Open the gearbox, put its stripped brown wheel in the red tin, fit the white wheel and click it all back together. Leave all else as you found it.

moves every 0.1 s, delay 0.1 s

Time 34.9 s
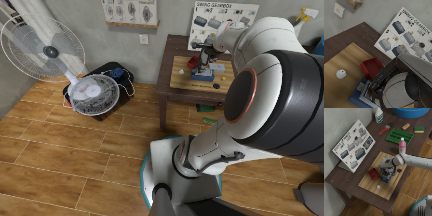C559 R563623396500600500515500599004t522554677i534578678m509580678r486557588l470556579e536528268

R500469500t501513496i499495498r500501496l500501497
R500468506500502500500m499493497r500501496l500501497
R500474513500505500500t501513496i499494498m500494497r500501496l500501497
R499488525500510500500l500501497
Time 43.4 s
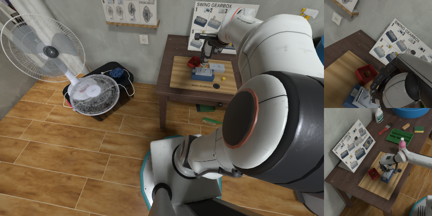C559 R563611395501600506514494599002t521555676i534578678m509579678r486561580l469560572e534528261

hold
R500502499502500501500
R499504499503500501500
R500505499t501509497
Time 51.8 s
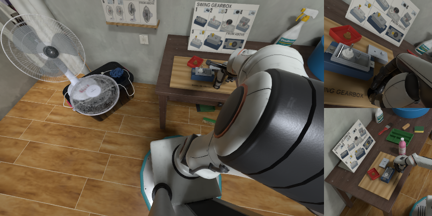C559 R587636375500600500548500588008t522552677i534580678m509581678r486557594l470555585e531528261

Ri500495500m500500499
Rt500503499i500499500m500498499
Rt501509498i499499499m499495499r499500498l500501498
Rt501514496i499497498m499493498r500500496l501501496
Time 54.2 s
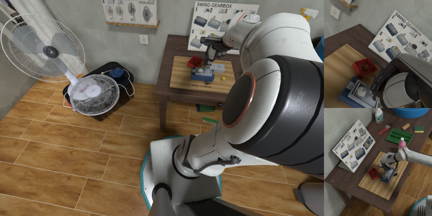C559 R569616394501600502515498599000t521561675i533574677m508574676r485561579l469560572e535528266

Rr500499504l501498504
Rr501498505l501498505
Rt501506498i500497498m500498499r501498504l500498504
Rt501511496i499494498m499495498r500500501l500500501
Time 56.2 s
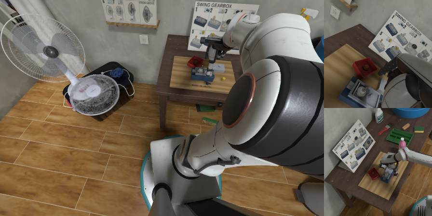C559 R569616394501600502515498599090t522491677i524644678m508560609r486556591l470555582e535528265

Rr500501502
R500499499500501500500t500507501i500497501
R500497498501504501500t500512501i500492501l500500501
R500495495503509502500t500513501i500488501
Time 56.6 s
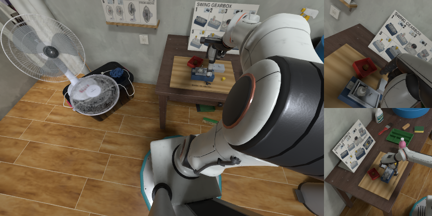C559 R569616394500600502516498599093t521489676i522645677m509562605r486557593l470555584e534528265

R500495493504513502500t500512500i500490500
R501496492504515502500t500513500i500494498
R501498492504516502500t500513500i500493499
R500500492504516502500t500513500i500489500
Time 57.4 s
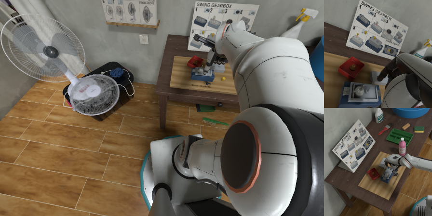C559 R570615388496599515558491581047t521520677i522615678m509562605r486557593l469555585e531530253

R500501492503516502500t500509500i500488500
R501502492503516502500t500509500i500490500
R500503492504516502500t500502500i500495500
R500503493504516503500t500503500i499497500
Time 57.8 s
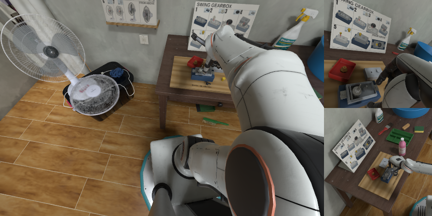C559 R570615385496597522577489563029t521531677i522601678m509562605r486557593l469555585e532531248

R500503493503516503500i500497500
R500503493503517503500t500507499i500492499m500500498r500501498l501501498
R500504493503517502500t500501500i500498500m500500501r500500501l501500500
R500504493503516502500i499501500m500500501r500500501
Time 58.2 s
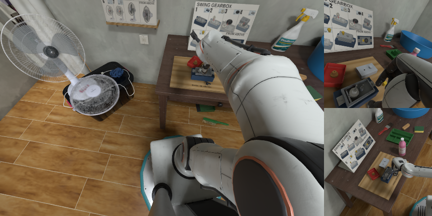C559 R570617382498596529590489541023t521535676i522596678m509562604r486557592l470556584e534531247

R500504493504516503500
R500504493504516503500
R500505493503516503500
R500506494503516503500
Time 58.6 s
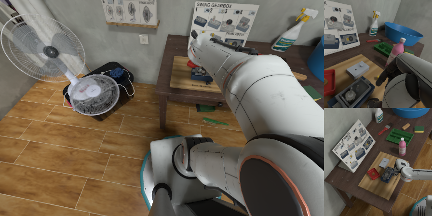C559 R570618379502594535598491517026t521534677i521599678m509562605r486557594l470555585e536531248

R500506495503516503500
R500505494503516503500
R500506494503516503500
R500506495503516503500
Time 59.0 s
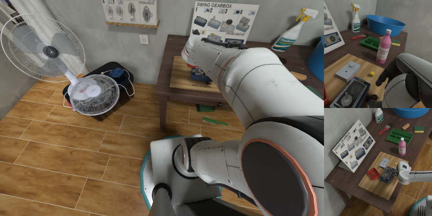C559 R570620377508592539600495492026t521534677i521599678m509562605r486557594l470555585e537530252

R500507496503516503500
R500507496504516503500
R500507496504516503500
R500507496503516504500
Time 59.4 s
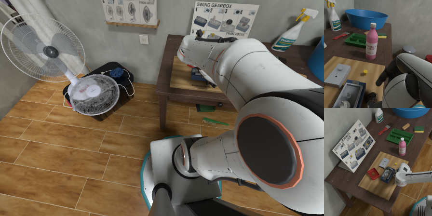C559 R571623375514589543595501468026t521534677i521599678m509562605r486557594l470555585e537529258

R500508497503516504500
R501507498503514503500
R501509499502508501500
R502510499
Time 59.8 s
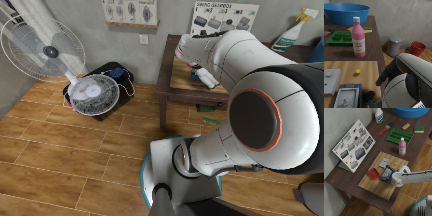C559 R571626374520588543585507448026t521534677i521599678m509562605r486557594l470555585e537528265

R501507499
hold
hold
R500500500
R500502501499501500500
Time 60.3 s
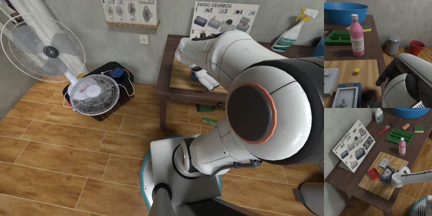C559 R572629374520588543585507447026t521534677i521599678m509562605r486557594l470555585e537528267

R500503502499501499500
R500504503499501499500
R500504503499502499500
R500505502499502498500
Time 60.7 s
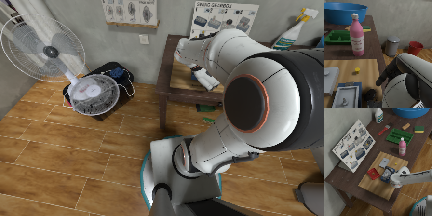C559 R572630375522588542584505446026t521534677i521599678m509562605r486557594l470555585e536528270

R500505502499501498500
R501504502
R501504502
R502504502
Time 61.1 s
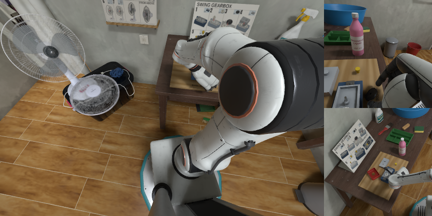C559 R572633376524588540583502444026t521534677i521599678m509562605r486557594l470555585e536528275

R502504502
R501504502
R501504502
R502504501
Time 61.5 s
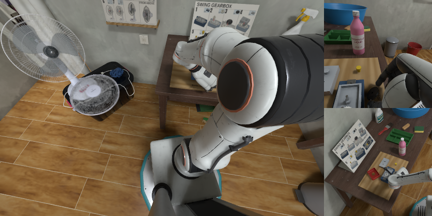C559 R572635377524588540583503444026t521534677i521599678m509562605r486557594l470555585e536528276

R502504501
R501504502
R501504502
hold
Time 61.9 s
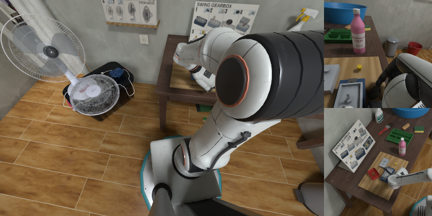C559 R573637377524588540583503444026t521534677i521599678m509562605r486557594l470555585e536528278

hold
hold
R501500500500501500500t500505500i500494500
R501501501
Rt500505500i500494500
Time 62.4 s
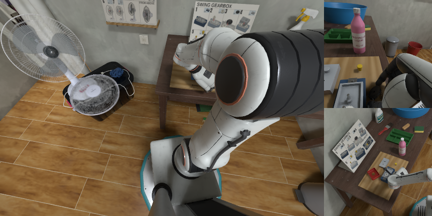C559 R573637378524588540583503444024t521534677i521598678m509562605r486557594l470555585e536528279

Rt500501500i500498500
Rt501504499i501494499m500500498r500500498l500500499
Rt501507498i501491497m500499495r500500496l500500496
Ri501492498r500500496l501500496
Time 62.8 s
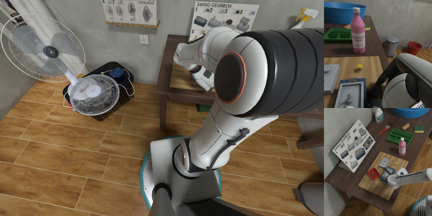C559 R573637378525588540583503444020t521537677i522594679m509562604r486557593l470555584e536528280

Rt500509498i500492498m500500495r500500496l501501496
R500499500500499500500m500500495r500500496l501501496
Rr499500496
R500499499500500500500m500500496r499501496l500501497
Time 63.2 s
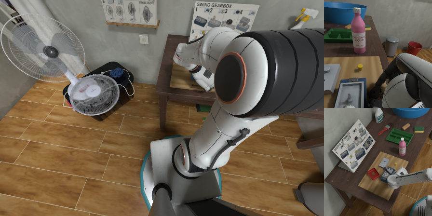C559 R573637378524588540583502444019t521537676i521593678m509561597r487557587l470556578e536528280

Rm500500496r500501496l500501497
hold
R500498499m500501496r500501496l500501497
R499496498
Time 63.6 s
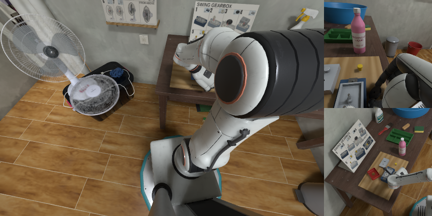C559 R573637378524588540583502444019t521537676i521593678m509561593r486558583l470557575e536528279

R498495497
R497495497499500500500m500502498r499502499l500501499
R495494498496497499500
R493493499493494498500
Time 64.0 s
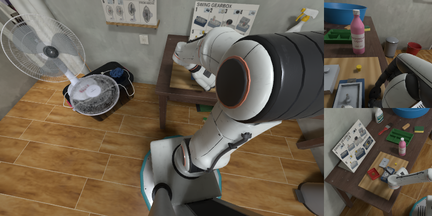C559 R572635377524589539583502445020t521537676i521593678m509563589r486559580l469559573e536528278

R491494501491493498500r500502499
R488496501491494498500
R485497502491494498500
R482498504491493498500
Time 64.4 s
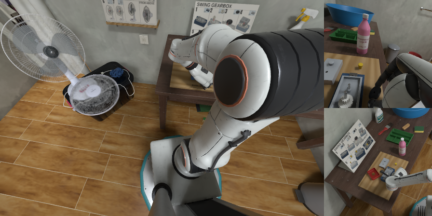C559 R567633376524593529588492454020t521537676i521593678m509564589r486561579l469559572e535528279

R481499504491493499500
R481499504491493499500
R481499504491493498500
R481499505491493498500
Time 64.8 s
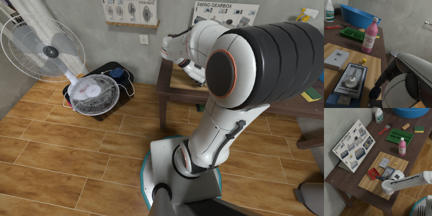C559 R559632378524595519592484465020t521537676i521593678m509564589r486561579l469559572e533529284

R481500505491493499500
R482499504491493499500
R481499505490492498500
R481500505489491498500
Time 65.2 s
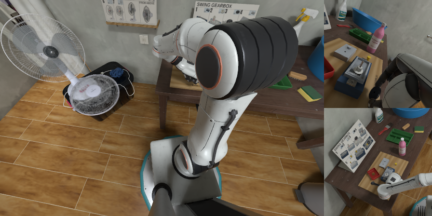C559 R550632379525596507595477478020t521537676i521593678m509564589r486561579l469559572e531530289

R481500506487490498500
R481500505486489497500
R484500505485489497500
R487500504485489497500
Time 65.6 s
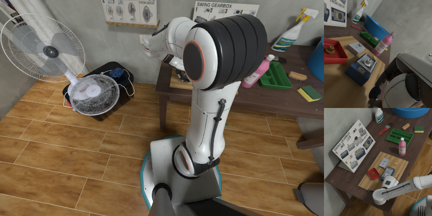C559 R542632381530595492595470499020t521537676i521593678m509564589r486561579l469559572e526532296

R490500505486488497500
R489501505486488498500
R489501505486489498500
R490501507486489497500
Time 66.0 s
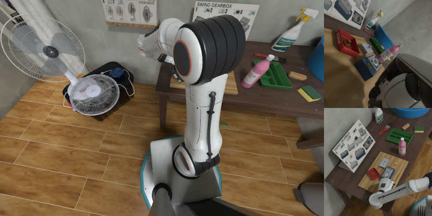C559 R537632382536590476592468522020t521537676i521593678m509564589r486561579l469559572e523535301

R491501508485489497500
R492501509485489497500
R494501509486489497500
R495501511486488497500
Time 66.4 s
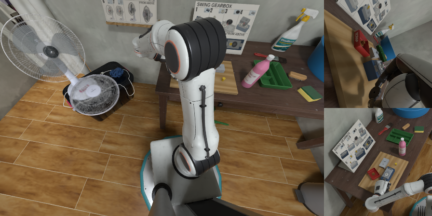C559 R534632385546581463585472544020t521537676i521593678m509564589r486561579l469559572e519538307

R497502510486489498500
R498502508486489498500
R499502507486489497500
R498502507486488497500
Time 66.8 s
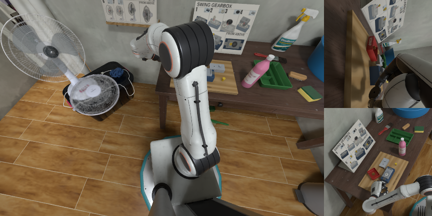C559 R533633389556569455575481564020t521537676i521593678m509564589r486561579l469559572e516541312

R499503506486488497500
R499502506486489497500
R499503506486489497500
R499504505487490498500
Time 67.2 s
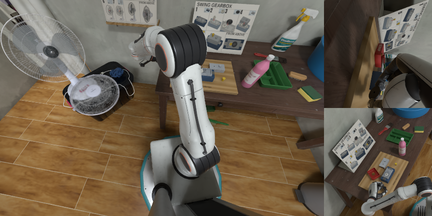C559 R533633392568555451562493578020t521537676i521593678m509564589r486561579l469559572e513544315

R500504503493494499500
R501504502
hold
hold
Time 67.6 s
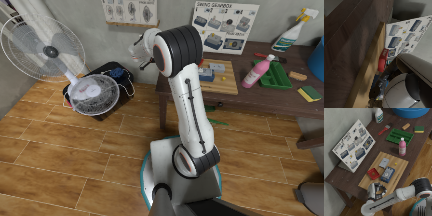C559 R533635394572549452555500583020t521537676i521593678m509564589r486561579l469559572e512545317

hold
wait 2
R501500499500499500500
R501502499
R500503499
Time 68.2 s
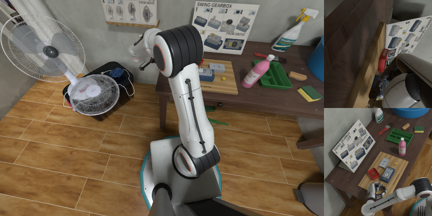C559 R533635394573550453555500584020t521537676i521593678m509564589r486561579l469559572e512545317

R500502500
R500502500
R500502499
R500502500
